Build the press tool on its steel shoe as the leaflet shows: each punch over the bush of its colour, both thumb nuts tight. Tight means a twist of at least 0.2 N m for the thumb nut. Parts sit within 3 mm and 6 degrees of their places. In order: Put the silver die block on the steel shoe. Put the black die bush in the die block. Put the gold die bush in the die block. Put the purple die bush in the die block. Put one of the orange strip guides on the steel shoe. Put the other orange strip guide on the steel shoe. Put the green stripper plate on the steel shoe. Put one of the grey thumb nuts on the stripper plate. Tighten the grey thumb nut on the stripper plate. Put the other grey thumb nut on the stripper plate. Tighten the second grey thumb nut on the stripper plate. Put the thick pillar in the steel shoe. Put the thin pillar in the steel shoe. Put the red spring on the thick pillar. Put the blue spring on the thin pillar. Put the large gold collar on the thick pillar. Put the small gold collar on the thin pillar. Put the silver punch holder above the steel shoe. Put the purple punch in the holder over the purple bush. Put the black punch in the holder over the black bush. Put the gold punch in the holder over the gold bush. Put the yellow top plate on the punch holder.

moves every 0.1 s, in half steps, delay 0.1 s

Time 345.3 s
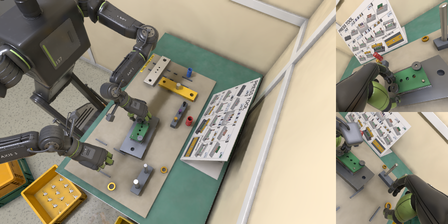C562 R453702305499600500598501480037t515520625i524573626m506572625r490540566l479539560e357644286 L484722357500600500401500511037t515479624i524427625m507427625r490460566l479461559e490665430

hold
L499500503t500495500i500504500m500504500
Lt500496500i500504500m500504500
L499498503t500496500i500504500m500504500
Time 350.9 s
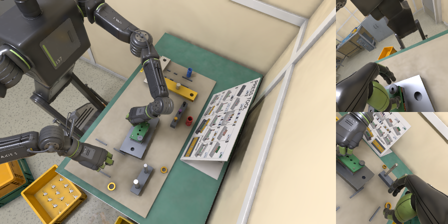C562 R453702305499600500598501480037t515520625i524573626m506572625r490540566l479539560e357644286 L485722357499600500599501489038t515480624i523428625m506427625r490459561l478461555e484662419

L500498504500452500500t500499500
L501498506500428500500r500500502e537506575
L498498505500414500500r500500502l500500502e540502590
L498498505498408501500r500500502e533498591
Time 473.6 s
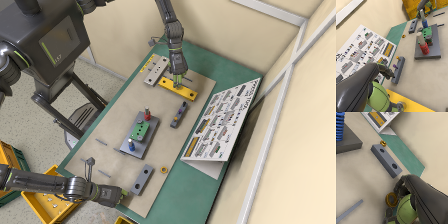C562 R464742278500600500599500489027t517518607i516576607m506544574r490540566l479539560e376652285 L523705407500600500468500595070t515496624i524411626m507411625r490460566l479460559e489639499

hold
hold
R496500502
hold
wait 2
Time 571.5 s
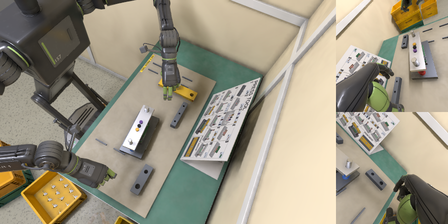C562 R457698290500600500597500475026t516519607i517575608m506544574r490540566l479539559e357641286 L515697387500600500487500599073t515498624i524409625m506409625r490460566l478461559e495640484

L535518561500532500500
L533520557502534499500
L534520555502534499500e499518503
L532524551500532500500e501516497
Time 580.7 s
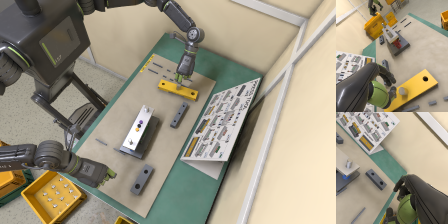C562 R457698290500600500597500475026t516519607i517575608m506544574r490540566l479539559e357641286 L532711415500600500531500595000t517452615i522437623m506437621r490457556l478458551e493652491

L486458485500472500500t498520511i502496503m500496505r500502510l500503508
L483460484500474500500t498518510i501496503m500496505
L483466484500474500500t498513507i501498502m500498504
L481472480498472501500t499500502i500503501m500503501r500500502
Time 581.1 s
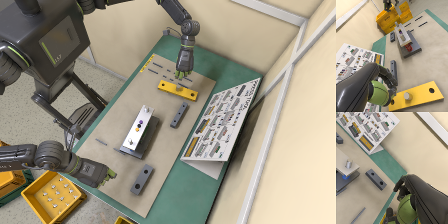C562 R457698290500600500597500475026t516519607i517575608m506544574r490540566l479539559e358641286 L529702411500600500510500599007t516461622i523438625m506439624r490460564l478461558e491647496

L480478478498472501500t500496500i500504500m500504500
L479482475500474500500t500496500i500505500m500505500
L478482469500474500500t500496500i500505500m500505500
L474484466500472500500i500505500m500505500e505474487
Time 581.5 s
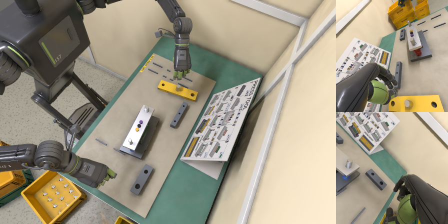C562 R457698290500600500597500475026t516519607i517575608m506544574r490540566l479539559e358641286 L525697406500600500490500599003t515460624i524441625m506443625r490460566l478461559e490643497

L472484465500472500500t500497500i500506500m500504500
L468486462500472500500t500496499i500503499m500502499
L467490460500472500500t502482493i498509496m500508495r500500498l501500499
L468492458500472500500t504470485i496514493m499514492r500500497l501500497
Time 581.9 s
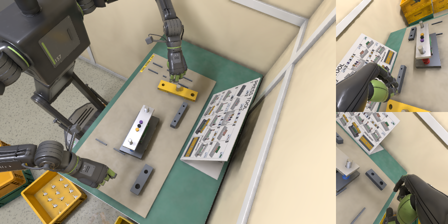C562 R457698290500600500597500475026t516519607i517575608m506544574r490540566l479539559e358641286 L519694398500600500469500595000t515458624i524447626m506448625r490460566l478461559e492638493

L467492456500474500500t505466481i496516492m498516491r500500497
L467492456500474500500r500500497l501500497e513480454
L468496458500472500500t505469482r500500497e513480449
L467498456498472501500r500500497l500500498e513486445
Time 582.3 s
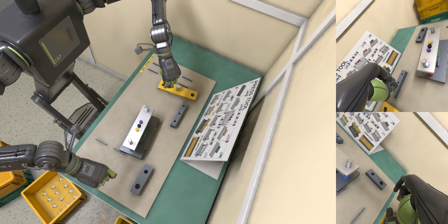C562 R457698290500600500597500475026t516519607i517575608m506544574r490540566l479539559e358641286 L513693388500600501451500587000t515453623i522447625m506451624r490460562l479461556e494634485

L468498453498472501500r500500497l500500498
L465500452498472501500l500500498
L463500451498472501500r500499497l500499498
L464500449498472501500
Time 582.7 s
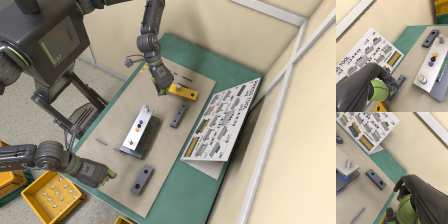C562 R457698290500600500597500475026t516519607i517575608m506544574r490540566l479539559e358641286 L506693377500600500433500574000t515453623i522447625m506451624r490460559l479461553e496632472

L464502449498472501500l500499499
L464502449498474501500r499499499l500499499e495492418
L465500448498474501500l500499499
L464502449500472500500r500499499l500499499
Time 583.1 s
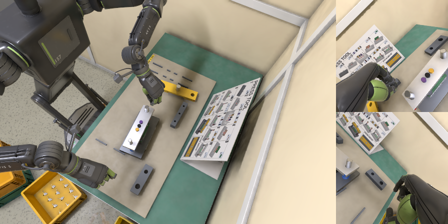C562 R457698290500600500597500475026t516519607i517575608m506544574r490540566l479539559e358641286 L498694365499600498419500559000t515453623i522447625m506451624r490459557l479459552e497631455

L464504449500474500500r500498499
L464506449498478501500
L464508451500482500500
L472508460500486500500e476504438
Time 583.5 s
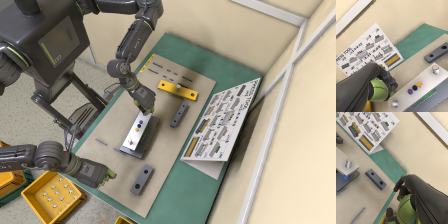C562 R457698290500600500597500475026t516519607i517575608m506544574r490540566l479539559e358640286 L490695353499600498409500542000t515453623i522447625m506451624r490457556l478458551e493632437

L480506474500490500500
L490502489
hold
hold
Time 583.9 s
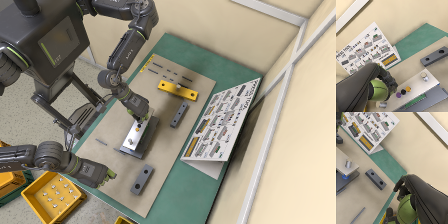C562 R457698290500600500597500475026t516519607i517575608m506544574r490540566l479539559e358640286 L485697346499600498406499535000t515453623i522447625m506451624r490457556l478458551e489632427

L499498503
L500498504t504471483m498513492
L509494513500508500500t502485492i500505497m499502497r500501502l500501501
L519490524500516500500t500516501i502485501m500483501r500501504l501501503
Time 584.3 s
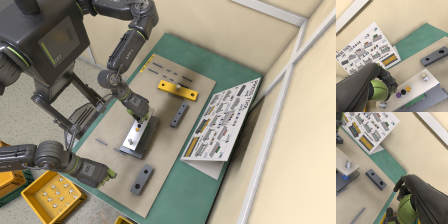C562 R457698290500600500597500475026t516519607i517575608m506544574r490540566l479539559e358640286 L486697346499600498406499535000t515453623i522447625m506451624r490457556l478458551e489633427

L528488540501522497500t499538502i502474501m501467502r500504507l501502507
L535490552501528497500t499539503i503471501m500472502r500502507l500501505
L536492556502532499500t500526500i500480499m500480500r500501505e523494578
L535492554502532499500t500510499i499491499r500499503l500500502e517494576
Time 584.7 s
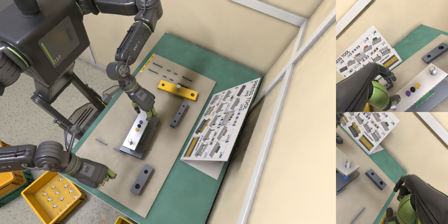C562 R457698290500600500597500475026t516519607i517575608m506544574r490540566l479539559e358640286 L492695354500600499413500550045t515483625i525422626m507422626r490460563l479460557e494632439

L534494550502532499500r500500502e513500576
L533498548500532500500e510506575
L533500548500532500500m500499500l500500501
L534500550500532500500
